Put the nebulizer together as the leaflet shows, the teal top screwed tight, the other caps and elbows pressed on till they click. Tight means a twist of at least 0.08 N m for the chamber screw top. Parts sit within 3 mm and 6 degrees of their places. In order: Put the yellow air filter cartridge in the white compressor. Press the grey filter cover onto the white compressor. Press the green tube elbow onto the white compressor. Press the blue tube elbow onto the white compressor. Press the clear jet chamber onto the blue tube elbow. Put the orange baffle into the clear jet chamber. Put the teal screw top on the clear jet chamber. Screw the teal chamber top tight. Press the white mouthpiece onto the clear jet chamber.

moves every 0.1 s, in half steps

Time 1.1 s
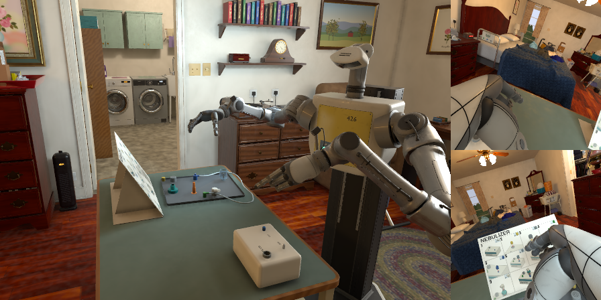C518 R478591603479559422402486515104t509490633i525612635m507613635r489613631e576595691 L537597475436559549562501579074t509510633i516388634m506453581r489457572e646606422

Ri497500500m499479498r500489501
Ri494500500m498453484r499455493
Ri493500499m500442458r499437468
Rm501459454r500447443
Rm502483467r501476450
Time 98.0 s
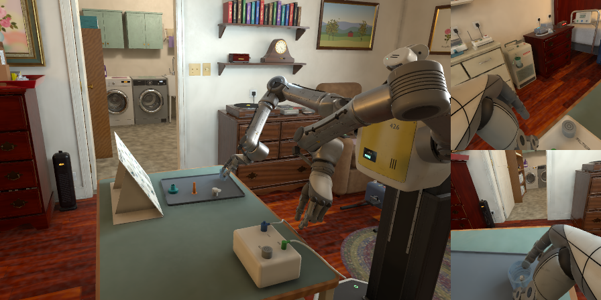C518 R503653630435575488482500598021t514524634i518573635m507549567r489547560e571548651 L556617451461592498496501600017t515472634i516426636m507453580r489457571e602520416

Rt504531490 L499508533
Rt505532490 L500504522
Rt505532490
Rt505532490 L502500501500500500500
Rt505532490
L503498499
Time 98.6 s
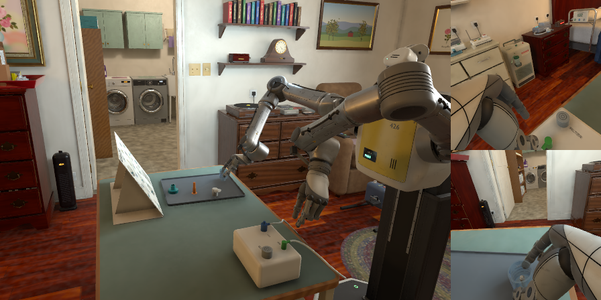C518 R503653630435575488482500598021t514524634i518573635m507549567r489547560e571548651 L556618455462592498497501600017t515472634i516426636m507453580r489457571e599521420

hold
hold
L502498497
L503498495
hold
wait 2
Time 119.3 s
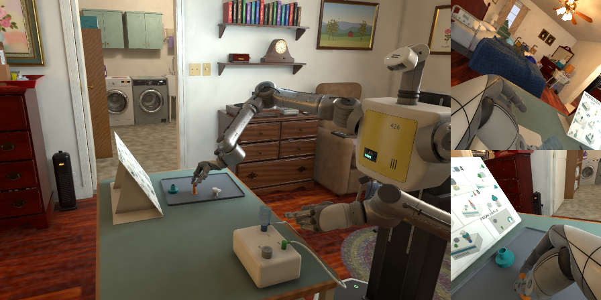C518 R469650590446575463443500582002t516536635i518561637m507547580r489543572e553554634 L556613456441534573578501563039t512487634i516411635m507452580r489457571e670599378

Rt501512495i502486494m500500497r500500497
Rt502520492i504480490m500500496
Rt502520493i503482492r500500497
Rt502519493i501482492m500500497r500500497
R503492499t502513496i497488495m500500497r500500497
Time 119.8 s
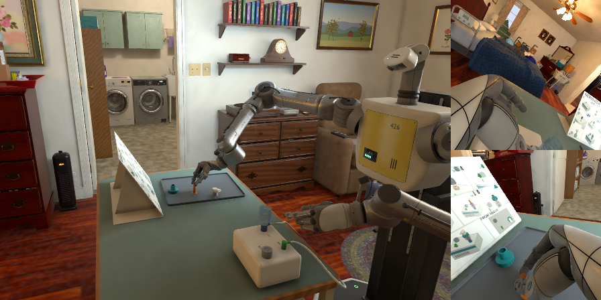C518 R469650590446575463443500582000t516537634i519559635m507547575r489544567e553554634 L556613456441534573578501563039t512487634i516411635m507452580r489457571e670599378

R505472496t501508498i500493498m500500497r500500497
R511452488500498500500m500500497r500501497
R522438472500496500500i501492497m500500497r500501497
R536434455500494500500m500500497r500501497
R552434436500492500500t502511497i502489496m500500497r500501497
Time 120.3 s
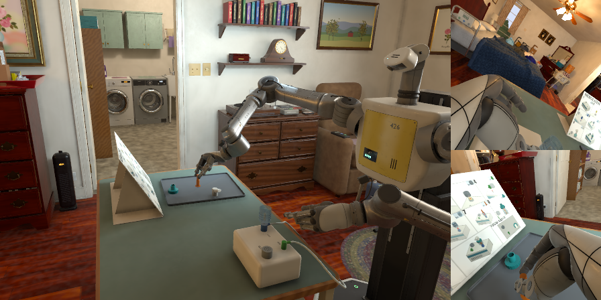C518 R475637583447575461441500581001t516537634i518559635m507547571r489545562e556547636 L556613456441534573578501563039t512487634i516411635m507452580r489457571e670599378

R564440418500490500500t502513496i502488496m500501497e500470490 L501502503500498500500
R571448408500486500500t502515495i502486495r500501498e493474483 L495512514500494500500e490550522
R574454403500484500500t503517494i503483493r500501499e487480476 L492522526500488500500e485592543
R576460404500484500500t502519493i503482492e482484470 L489528536500482500500e485634575
R577462403500484500500t503519493e476488461 L488530542499478502500e498682623
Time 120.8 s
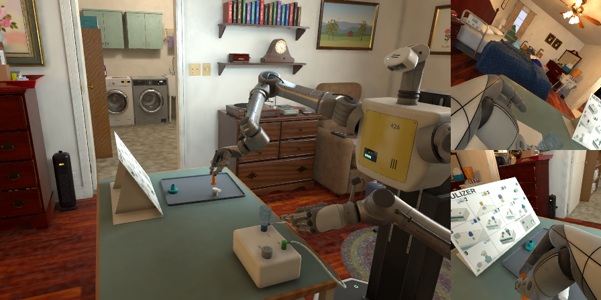C518 R494624559452575455431499573000t516538634i518559635m507548568r489546560e555541633 L553618462434534567572501570039t512487634i516411635m507452580r489457571e667616386

R578462401500484500500t503519493e471488453 L488528538500480500500e514702673
R578464401498484499500t502518494e470488445 L492524529500484500500e524678697
R578464401498482499500e466486437 L495520518502488501500e521618663
R577464400500482500500e465486427 L496514512e512564608
R577464400500484500500e464488419 Le505528552
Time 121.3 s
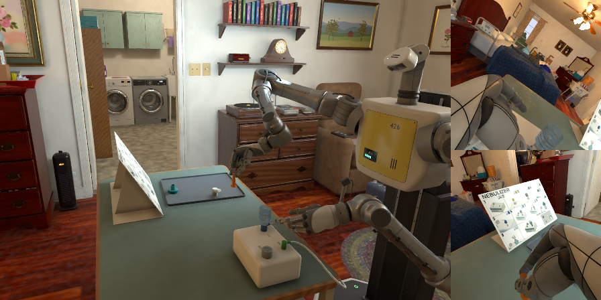C518 R514614533459575448421499562000t516538634i518559635m507548568r489546560e547537618 L551623468428534561564500577039t512487634i516411635m507452580r489457571e672652425

R578464398500484500500t503519493e466486408 L502500501500498500500
R579464399500484500500e470484399
R577466403500484500500 L503498499
R572468406498486499500
R563472412498490499500
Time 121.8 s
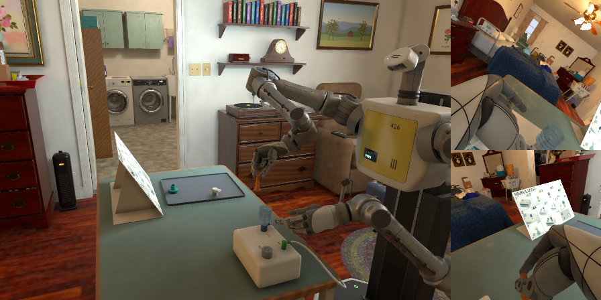C518 R533606507466575444414499551000t517538634i517559635m507548568r489546560e539533592 L551624468427534560564500577039t512487634i516411635m507452580r489457571e672654427

R552480424500492500500
R542486432500492500500
R530494443t502517494
R518502456t502513496i502487495m500500499e500504447
R507508473i502486495
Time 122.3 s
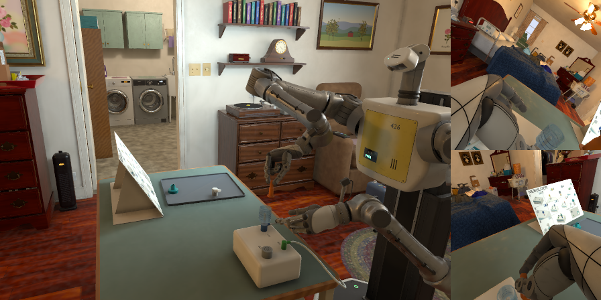C518 R542604491468575443412499548000t516538634i517559635m507549568r489546560e538533572 L551623467427534560564500577039t512487634i516411635m507452580r489457571e672654427

R500508486t501508498i501492498
hold
hold
hold
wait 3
R501500503 L501498503
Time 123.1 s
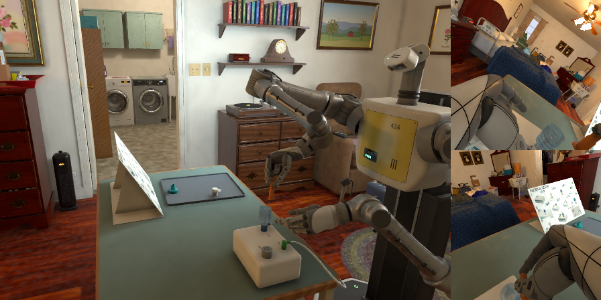C518 R541605490468575442412500548001t516537634i517560636m507548567r489546560e538534570 L551623467427534560564500577039t512487634i516411635m507452580r489457571e672653427

hold
hold
hold
L488504514e491520548
L475512526e483536595
L463518535e476540629
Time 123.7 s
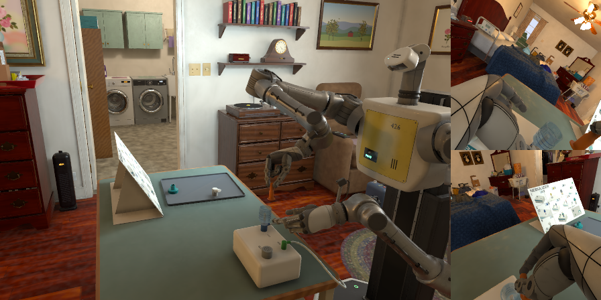C518 R541605490468575442412500548001t516537634i517560636m507548567r489546560e538534570 L548625470428534560564500577039t512487634i516411635m507452580r489457571e670657437

L458518539499500502500t501497500i500502500e473532644
L461518536t501494500i500505500e473520637
L470514530i500505500e477510618
R502498501 L478510521t500498500i500505500e481502587
L485506514t500499500i500505500e486498559
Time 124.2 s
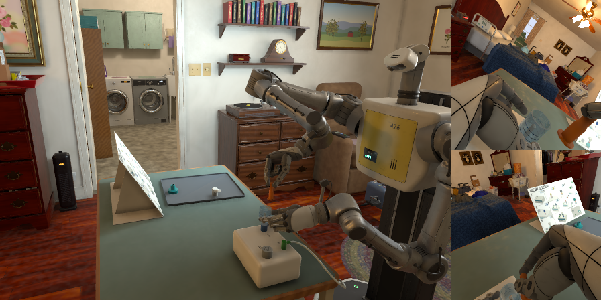C518 R541605490468575442412500548001t516537634i517560636m507548567r489546560e538534570 L538629478428534560564501577031t513482634i516416635m507452580r489457571e664662468

L493504507t500499500i500505500e491498530
Lt500498500i500505500e495498511
L502498501500500500500t501497500i500505500
Lt501496500i500505500
Lt501496500i500505500
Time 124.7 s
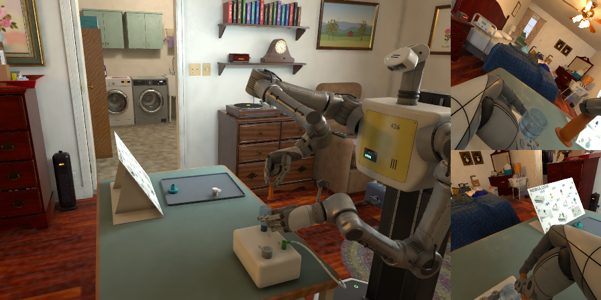C518 R541605490468575442412500548001t516537634i517560636m507548567r489546560e538534570 L537630479428534560564501577025t514479634i516424635m507452580r489457571e664662472

Lt501496500i499500500
Lt501496500i500499500
Lt500493499i501509498m500501499r500500499
R501498498 Lt501485497i503518496m500500496r500500497
R496500488501500503500 Lt501479494i503525492
R489500473 L503498499t501479494i503523493m500500496r500500497
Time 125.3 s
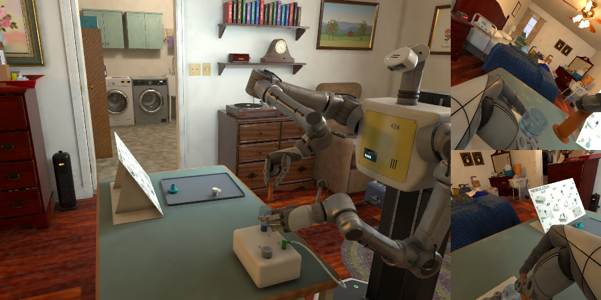C518 R540606489468575442412499548001t516537634i517560636m507548567r489546560e538534569 L537630479428534560564501577020t514475634i516426635m507452576r489457568e664662472

R485502463501502506500 Lt501478494i503524493m500500497r500500497
R485502463501502506500 Lt502478494m500500497r500500497
R488506472 Lt501478494m500500497r500499497
R494512484 Lt501477494m500500497r500499497
R497520493 Lt501477494m500500497r500499497
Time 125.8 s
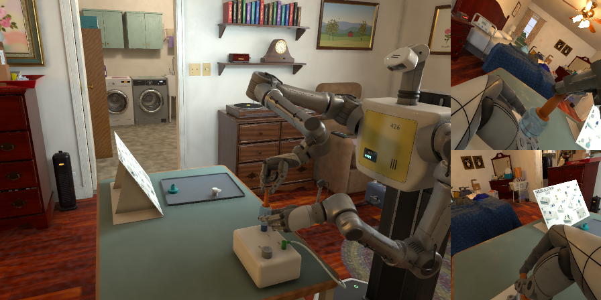C518 R536608481465575443413496549001t516537634i517560636m507548567r489546560e538536562 L537630479428534560564501577020t514475634i516426635m507452572r489456564e664662472

R501524498 Lt501478494m500500497r500499497
R503522499 Lt501478494m500500497
R502518501 Lt501478494m500499498r500499498
R502512501 Lt501478494r500498499
R502508501 Lt501478494
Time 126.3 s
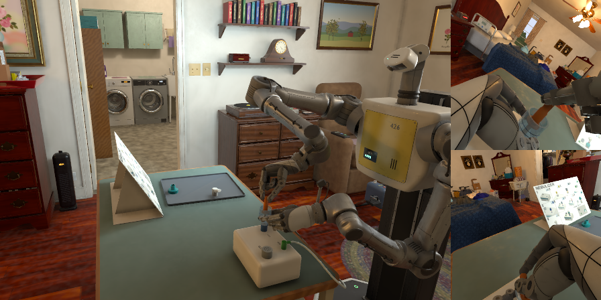C518 R536613481465575443413496548001t516537634i517560636m507548567r489546560e538540561 L537630479428534560564501577020t514475634i516426635m507452568r489454560e664662472

R502506501 Lt501478494m500500499
R503506499 Lt501478494
R503506499 Lt501478494
R502504501 Lt501478494
R502502501 Lt501478494
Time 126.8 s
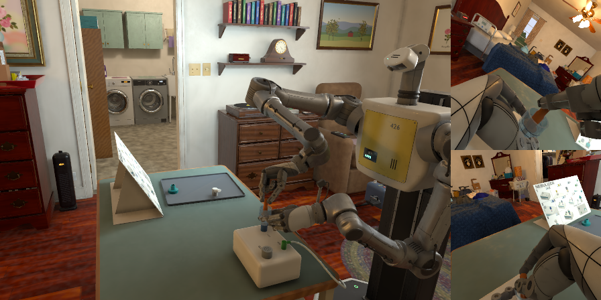C518 R536615481465575443413496549001t516537634i517560636m507548567r489546560e537542560 L537630479428534560564501577020t514475634i516426635m507452567r489453560e664662472

Lt501478494
Lt501478494
Lt501478494
Lt501478494
R503504499 Lt501478494
R503510499 Lt501478494
R502512501 Lt501478494
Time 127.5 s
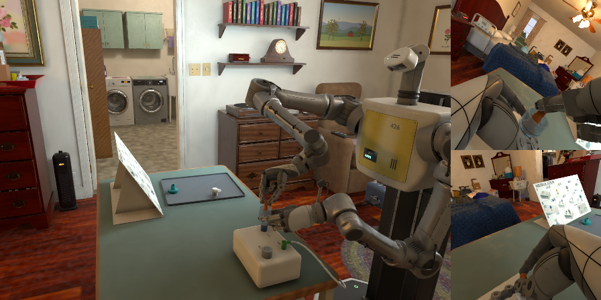C518 R536617481465575443413496548001t516537634i517560636m507548567r489546560e537543560 L537630479428534560564501577020t514475634i516426635m507452567r489453560e664662472

R502512501t501506498i501493497 Lt501478494
R502512501t500502499i500498499 Lt501478494
R502510501t500499500i500501500 Lt501478494
Lt501478494
Ri500501500 Lt501478494
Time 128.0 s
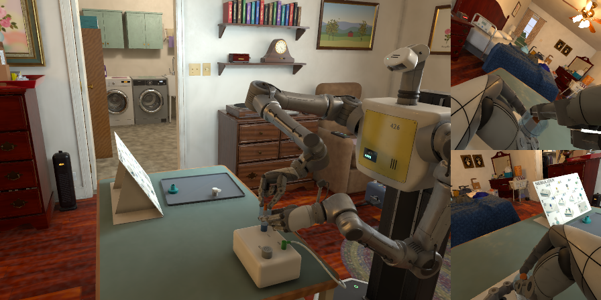C518 R536620481465575443413496548003t516535634i517561636m507548567r489546560e537545559 L537630479428534560564501577020t514475634i516426635m507452567r489453560e664662472

Rt500499500i500501500 Lt501478494
Rt499497500i499503500 Lt501478494
Rt499494500i499508500m500499503r500499503 Lt501478494
Rm500499504r500498506 Lt501478494
Rm500499508r500498508 Lt500478494
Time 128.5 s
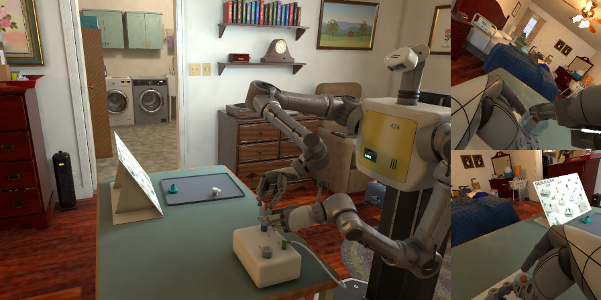C518 R536619481465575443413496549010t516532634i516569636m507547571r489545564e537545559 L537630479428534560564501577020t514475634i516426635m507452567r489453560e664662472

R503494502i500501500m500500505r500498507 Lt500478494
R504478508t499496501r500499505 Lt500478494
R501458516m499500502 Lt500478494
R483452535503498499500t500501500m499500502 Lt500478494
R463456557507496497500t501503500m500500502 Lt500478494
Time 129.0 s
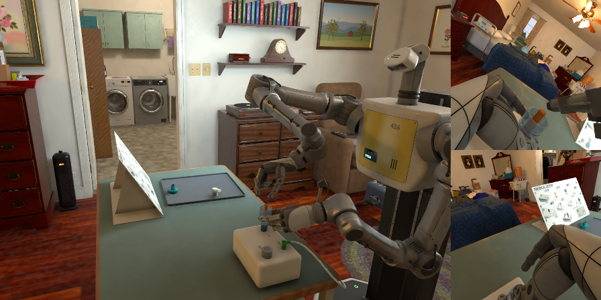C518 R534612486466575444412496548013t515529634i517569636m507547576r489543571e537539565 L537630479428533560564501577020t514476634i516426635m507452567r489453560e664662472

R440470580509494494500t501504500m500500502 Lt500478494
R427486595513492492500t500501500i499502500m500500502e513468633 Lt500478494
R417498598516492491500t499496500i499505500m500500502e520476633 Lt500478494
R414504599517492493500t499493500i500508500m500500502e526484620 Lt500478494
R413508598518490491500t499494500m500500502 Lt500478494
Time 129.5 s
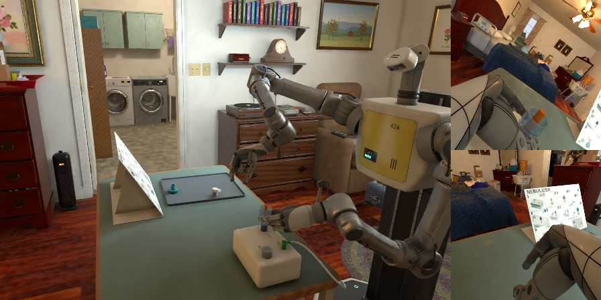C518 R513611511475584452409496541018t515527634i516575636m507547579r489543571e541532598 L537630479428534560564501577020t514476634i516426635m507452567r489453560e664662472

R413510598518490491500 Lt500478494
R414512596520490492500 Lt500478494
R414512596521488490500 Lt500478494
R414512596521488490500e524500550 Lt500478494
R414512596522488493500e518502537 Lt500478494
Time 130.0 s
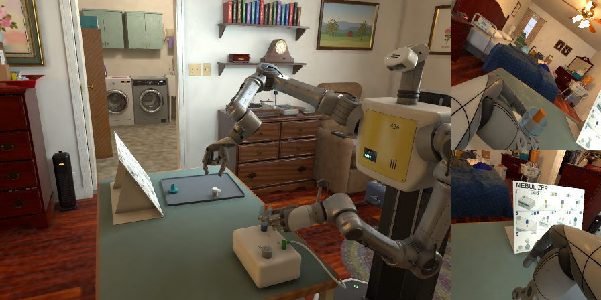C518 R490615538488594467405498530021t514525634i517577636m507547580r489543571e549531619 L537630479428534560564501577020t514475634i516426635m507452567r489453560e664662472

R415512594522488493500e512508525 Lt500478494
R415512594522490493500e504514515 Lt500478494
R413512593521490495500 Lt500478494
R415512594521490498500 Lt500478494
R415514594521490498500 Lt500478494
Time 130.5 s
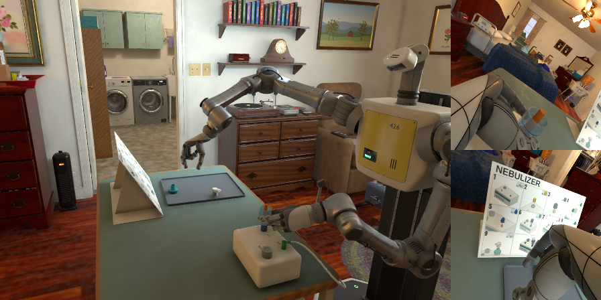C518 R467619564496599485402499521022t514525634i517577636m507547580r489543571e551535624 L537630479428534560564501577020t514475634i516426635m507452567r489453560e664662472

R416514593519490496500 Lt500478494
R421518586517490497500 Lt500478494
R429522582516492499500 Lt500478494
R439526570512494501500 Lt500478494
R450528558509496501500 Lt500478494
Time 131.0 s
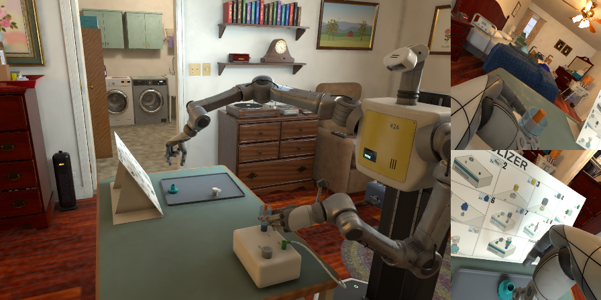C518 R447625587500600498401501513022t514525634i517577636m507547580r489543571e547546622 L537630479428534560564501577020t514475634i516426635m507452567r489453560e664662472

R465532539506498502500 Lt500478494
R478534524 Lt500478494
R492528509 Lt500478494
R499520502 Lt499478494
Lt499478494
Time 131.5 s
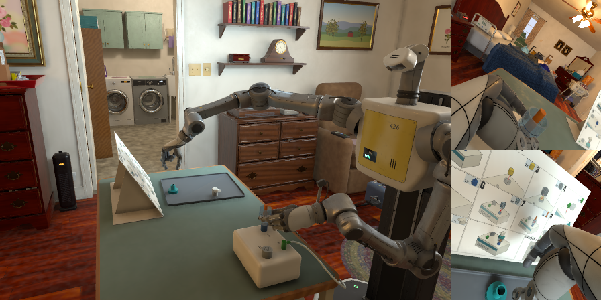C518 R442633592500600500401500513022t514525634i517577636m507547580r489543571e544554619 L537630479428534560564501577020t514475634i516426635m507452567r489453560e664662472

Lt499478494
Lt499478494
R504498498 Lt499478494
Lt499478494
Lt499478494
R503496495 Lt499478494
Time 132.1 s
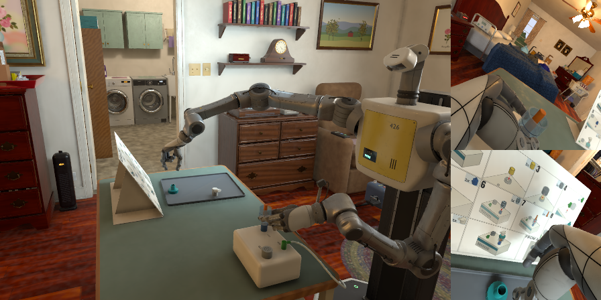C518 R442633592500600500401500513022t514525634i517577636m507547580r489543571e544554619 L537630479428534560564501577020t514475634i516426635m507452567r489453560e664662472

R505496493 Lt499478494
R505496496 Lt499478494
Lt499478494
Lt499478494
Lt499478494
R503506499 Lt499478494
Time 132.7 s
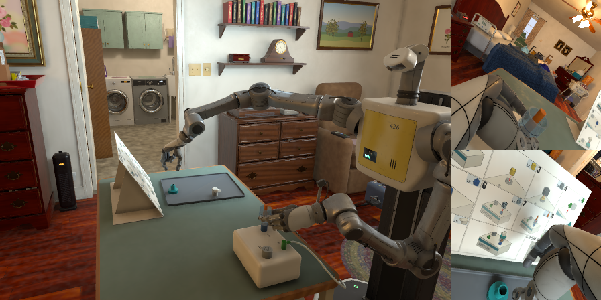C518 R442633592500600500401500513022t514525634i517577636m507547580r489543571e544554619 L537630479428534560564501577020t514475634i516426635m507452567r489453560e664662472

R503522499 Lt499478494
R504538501 Lt499478494
R506550499 Lt499478494
R504554501 Lt499478494
R503554499e493534483 Lt499478494
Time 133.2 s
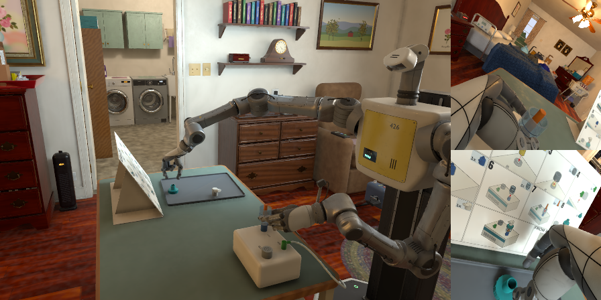C518 R442646592500600500401500513022t514525634i517577636m507547580r489543571e543560618 L537630479428534560564501577020t514475634i516426635m507452567r489453560e664662472

R503550499t501505500i500495500e489536480 Lt499478494
R504542501t501507500i500493500e493534485 Lt499478494
R504532498i500493500e496528488 Lt499478494
R503520499t501505500i500493499 Lt499478494
R503510499t501504500i500493500 Lt499478494
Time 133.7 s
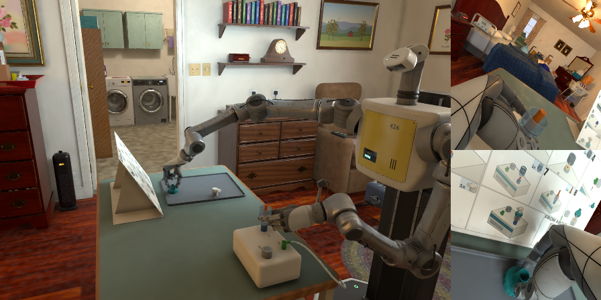C518 R442655592500600500401500513010t515532634i517569636m507547580r489543571e542566615 L537630479428534560564501577020t514476634i516426635m507452567r489453560e664662472

R504502498t501504500i500493500 Lt499478494
Rt500504499i500496499 Lt499478494
Rt501511496i502489495m500500497r500501498 Lt499478494
Rt501519493i503482492r500500497 Lt499478494
Rt501520493i503481493m500500496r500500497 Lt499478494
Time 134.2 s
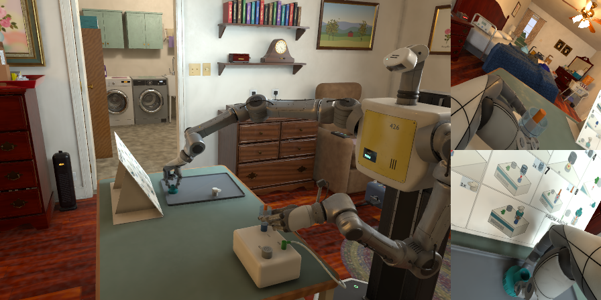C518 R443656592500600500401500513007t516534634i517566635m507547578r489544569e542567615 L537630479428534560564501577020t514476634i516426635m507452567r489453560e664662472

Rt501519494m500500497r500500497 Lt498478494
Rt501519494m500500497r500500497 Lt498478494
Rt501519494m500500497r500500497 Lt498478494
Rt501519494m500500497r500501497 Lt498478494
Rt501519494m500500497r500501497 Lt498478494
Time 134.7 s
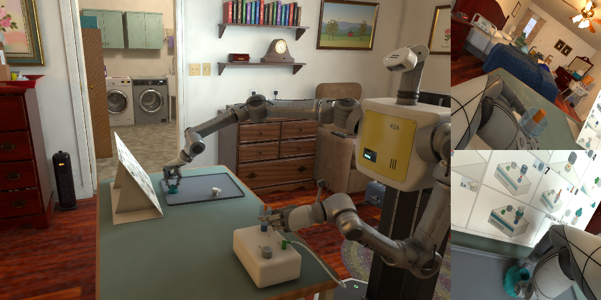C518 R443656592500600500401500513007t516534634i517566635m507548573r489544564e542567615 L537630479428534560564501577020t514476634i516426635m507452567r489453560e664662472

R503496499t501519494m500500497r500501497 Lt498478494
Rt501519494m500500497 Lt498478494
Rt501519494m500500497r500501498 Lt498478494
Rt501519494m500501497 Lt498478494
Rt501519494r500502499 Lt498478494
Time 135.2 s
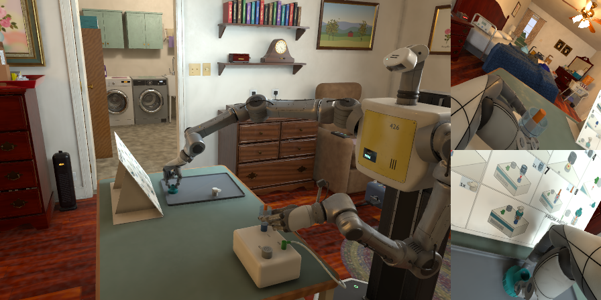C518 R442656592500600500401500513007t516534634i517566635m507548568r489546561e542567615 L537630479428534560564501577020t514476634i516426635m507452567r489453560e664662472

R504492498t501519494 Lt498478494
R508474496t501519494 L501498498501504498500t498478494
R512452489t501519494 L499498497502506497500t498478494e490496466
R525436474500496500500t501519494 Lt498478494e492496470
R539430454500488500500t501519494 Lt498478494
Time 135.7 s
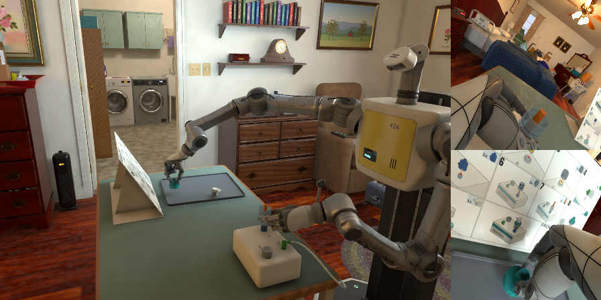C518 R446646588499600500401499511008t516534634i517566635m507549568r489547560e543559617 L537630479430534562566499575021t514476634i516427635m507452567r489453560e663662468

R558432433498480499500t501519494 Lt498477494
R573438416499472497500t501519494 Lt498477494
R580446405501466498500t501519494 Lt498477494
R585454398501462498500t501519494 Lt498477494
R588458398499460497500t501519494 Lt498477494
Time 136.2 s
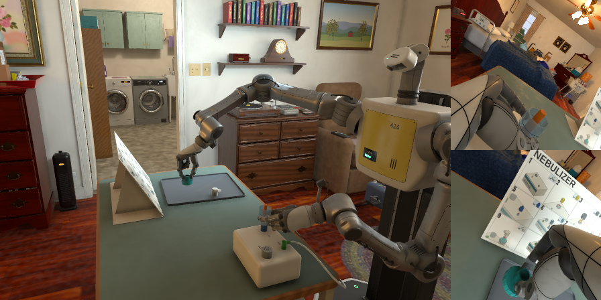C518 R465632565499600501402499482007t516534634i517566635m507549568r489547560e547544623 L537630479430534562566499575021t514476634i516427635m507452567r489453560e663662468

R588462398499460497500t501519494e506474499 Lt498477494
R588464398499458497500t501519494e501476491 Lt498477494
R589464396499456497500t501519494e497482486 Lt498477494
R589464396499456497500t501519494e496488485 Lt498477494
R586464397499454497500t501519494e490494479 Lt498477494
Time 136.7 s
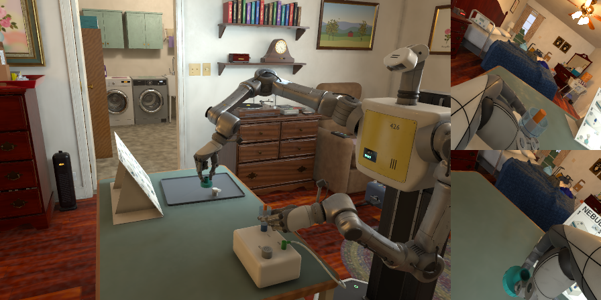C518 R487623538499600501416500446007t516534634i517566635m507549568r489547560e548537621 L537630479430534562566499575021t514476634i516427635m507452567r489453560e663662468

R587464395499454497500t501519494e488492472 Lt498477494
R588464398498456499500t500519494e485492465 Lt498477494
R589464396498458499500t500519494e482494459 Lt498477494
R586464397498458499500t500519494e480496452 Lt498477494
R587466395499458497500t500519494 Lt497477494
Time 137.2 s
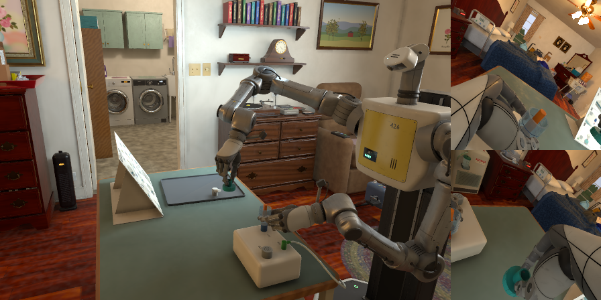C518 R509614511499600500443500418008t516534634i517566635m507549568r489547560e545534612 L537630479430534562566499575021t514476634i516427635m507452567r489453560e663662468

R588466398499462497500t500519494 Lt497477494
R584468403500466500500t500519494 Lt497477494
R578470408500470500500t500519494e483494433 Lt497477494
R570476417498476499500t500519494e487492435 Lt497477494
R561482430498484499500t500519494 Lt497477494
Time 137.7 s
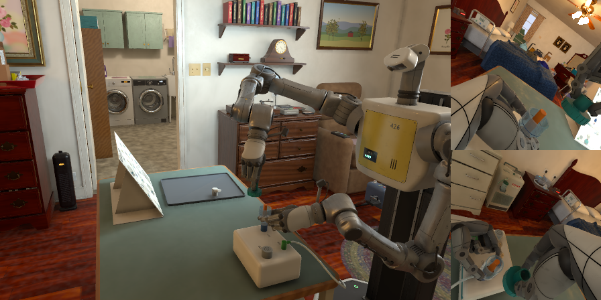C518 R529607487500600501467500406008t516534634i517566635m507549568r489547560e541532595 L537630479430534562566499575021t514476634i516427635m507452567r489453560e663662468

R548488445498490499500t500519494 Lt497477494
R538496459t500519494 Lt497477494
R525506474t500519494 Lt497477494
R514510487t500519494 L503498499t497477494
R505506496t500519494 Lt497477494
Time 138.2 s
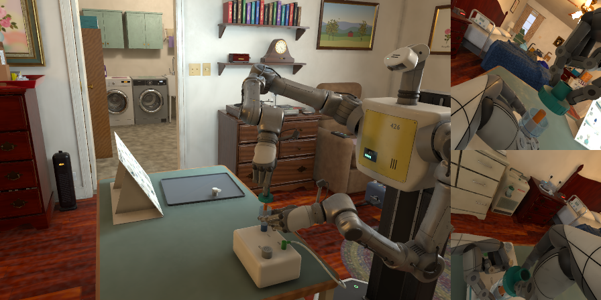C518 R536607479500600500470500405008t516534634i517566635m507549568r489547560e539530586 L537630479430534562566499575021t514476634i516427635m507452567r489453560e663662468

R503502499t500519494 Lt497477494
Rt500519494 Lt497477494
Rt500519494 Lt497477494
Rt500519494 Lt497477494
Rt500519494 Lt497477494
Rt500519494 Lt497477494
R502500501t500519494 Lt497477494
Rt500519494 Lt497477494
Rt500519494 Lt497477494
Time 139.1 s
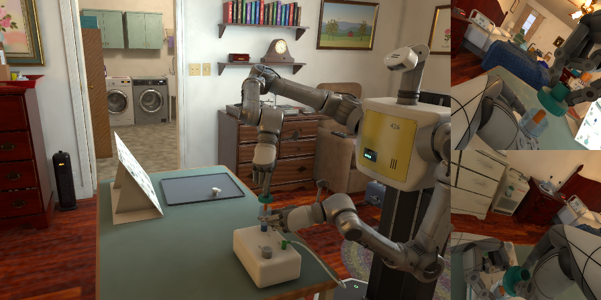C518 R535608479500600500470500405008t516534634i517566635m507549568r489547560e539531586 L537630479430534562566499575021t514476634i516427635m507452567r489453560e663662468

Rt500519494 Lt497477494
Rt500519494 Lt497477494
R504504501t500519494 Lt497477494
R506516502501500503500t500519494 Lt497477494
R506522502t500519494 Lt497477494
R504522501t500519494 Lt497477494
R503518502502500501500t500519494 Lt497477494
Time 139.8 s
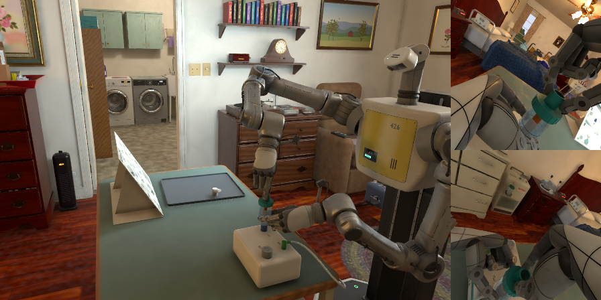C518 R536612480499600500470500405008t516534634i517566635m507549568r489547560e539532585 L537630479430534562566499575021t514476634i516427635m507452567r489453560e663662468

R503514502t500519494 Lt497477494
R502508501t499519494 Lt497477494
R503506499t499519494 Lt497477494
R503506499t499519494 Lt496477494
R503506499t499519494 Lt496477494
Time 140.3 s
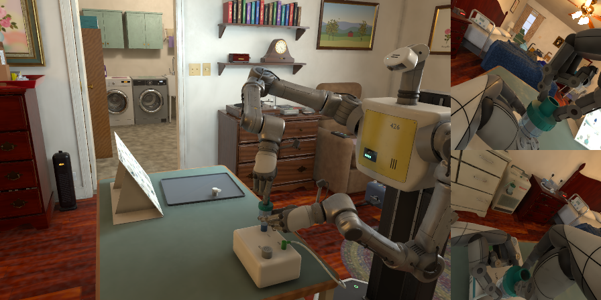C518 R536615480499600501470500405008t516534634i517566635m507549568r489547560e538533584 L537630479430534562566499575021t514476634i516427635m507452567r489453560e663662468

R502504501t499519494e500500493 Lt496477494
R502502501t499519494 Lt496477494
R503500499t499519494 Lt496477494
Rt499519494 Lt496477494
Rt499519494 Lt496477494
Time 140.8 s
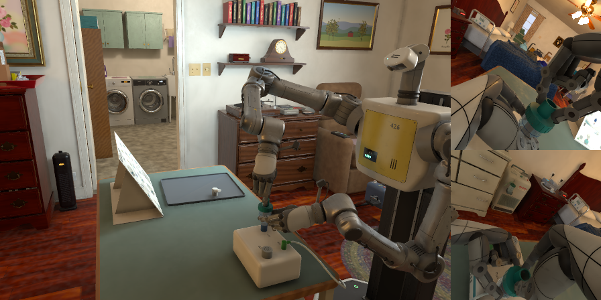C518 R536616480499600501470500405007t516534634i517566635m507549568r489547560e538533583 L537630479430534562566499575021t514476634i516427635m507452567r489453560e663662468

Rt499519494 Lt496477494
Rt499519494 Lt496477494
Rt499518494 Lt496477494
R504498501498502499500t499518494i503483494 Lt496477494
R504498501498518496500t499517494 Lt496477494
R504500501499546497500t499517494e504482476 Lt496477494
